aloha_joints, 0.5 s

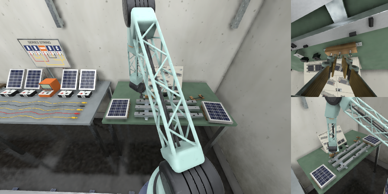R joints 21 48 122 -123 39 168, 707 -457 901, 24 -67 -70, 94 34 0, 19. Torso joints 166. Base. Camera 46 156 1605, 59 -49 -64, -64 -77 0
[0.371, 0.838, 2.132, -2.138, 0.688, 2.934, 0.11, 0.166, 0.000, 0.000, 0.000]

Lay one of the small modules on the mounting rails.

[0.230, 0.745, 2.251, -2.022, 0.811, 2.699, 0.24, 0.166, 0.000, 0.000, 0.000]
